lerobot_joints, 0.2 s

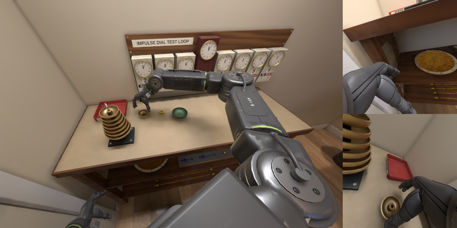R joints 91 49 -94 93 87 -49 15, 590 -168 906, -6 9 -99, 85 53 0, 77, tips 12 -5 104, 20 84 105, 5 84 106, -8 33 55, -18 33 50. L joints -28 21 -8 134 20 -59 31, 336 139 705, 1 -43 -90, -100 -5 1, 81, tips 13 10 103, 18 -89 104, 3 -89 105, -11 -90 102, -24 -88 86. Torso joints 637. Base. Head -33 44. Camera 121 -46 1310, 60 -39 -70, -55 -83 0
{"right_j1.pos": 90.8, "right_j2.pos": 49.5, "right_j3.pos": -94.0, "right_j4.pos": 93.1, "right_j5.pos": 87.3, "right_j6.pos": -49.3, "right_j7.pos": 15.0, "right_grip.pos": 95, "right_thumb_x.pos": 12.4, "right_thumb_y.pos": -5.3, "right_thumb_z.pos": 104.5, "right_index_x.pos": 20.1, "right_index_y.pos": 84.2, "right_index_z.pos": 105.4, "right_middle_x.pos": 5.2, "right_middle_y.pos": 84.4, "right_middle_z.pos": 105.7, "right_ring_x.pos": -8.2, "right_ring_y.pos": 33.5, "right_ring_z.pos": 55.3, "right_little_x.pos": -18.0, "right_little_y.pos": 32.7, "right_little_z.pos": 49.9, "left_j1.pos": -28.1, "left_j2.pos": 20.9, "left_j3.pos": -8.1, "left_j4.pos": 134.0, "left_j5.pos": 19.6, "left_j6.pos": -59.0, "left_j7.pos": 31.5, "left_grip.pos": 100, "left_thumb_x.pos": 12.6, "left_thumb_y.pos": 10.3, "left_thumb_z.pos": 103.3, "left_index_x.pos": 17.7, "left_index_y.pos": -89.0, "left_index_z.pos": 104.3, "left_middle_x.pos": 3.4, "left_middle_y.pos": -89.5, "left_middle_z.pos": 105.3, "left_ring_x.pos": -10.6, "left_ring_y.pos": -90.1, "left_ring_z.pos": 102.1, "left_little_x.pos": -23.7, "left_little_y.pos": -87.9, "left_little_z.pos": 85.7, "t1.pos": 636.6, "forward.pos": 0.0, "left.pos": 0.0, "turn_left.pos": 0.0, "pan.pos": -33.5, "tilt.pos": 44.3}

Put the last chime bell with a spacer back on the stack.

{"right_j1.pos": 90.2, "right_j2.pos": 49.6, "right_j3.pos": -94.3, "right_j4.pos": 92.9, "right_j5.pos": 86.1, "right_j6.pos": -48.5, "right_j7.pos": 15.7, "right_grip.pos": 96, "right_thumb_x.pos": 13.1, "right_thumb_y.pos": -5.1, "right_thumb_z.pos": 104.5, "right_index_x.pos": 20.0, "right_index_y.pos": 84.1, "right_index_z.pos": 105.4, "right_middle_x.pos": 5.1, "right_middle_y.pos": 84.6, "right_middle_z.pos": 105.7, "right_ring_x.pos": -8.2, "right_ring_y.pos": 33.4, "right_ring_z.pos": 55.3, "right_little_x.pos": -17.2, "right_little_y.pos": 32.7, "right_little_z.pos": 49.6, "left_j1.pos": -28.1, "left_j2.pos": 20.9, "left_j3.pos": -8.1, "left_j4.pos": 134.0, "left_j5.pos": 19.6, "left_j6.pos": -59.0, "left_j7.pos": 31.5, "left_grip.pos": 100, "left_thumb_x.pos": 12.6, "left_thumb_y.pos": 10.3, "left_thumb_z.pos": 103.3, "left_index_x.pos": 17.8, "left_index_y.pos": -89.0, "left_index_z.pos": 104.3, "left_middle_x.pos": 3.4, "left_middle_y.pos": -89.5, "left_middle_z.pos": 105.3, "left_ring_x.pos": -10.6, "left_ring_y.pos": -90.1, "left_ring_z.pos": 102.1, "left_little_x.pos": -23.7, "left_little_y.pos": -87.9, "left_little_z.pos": 85.7, "t1.pos": 636.7, "forward.pos": -0.1, "left.pos": 0.1, "turn_left.pos": 0.0, "pan.pos": -33.5, "tilt.pos": 44.3}
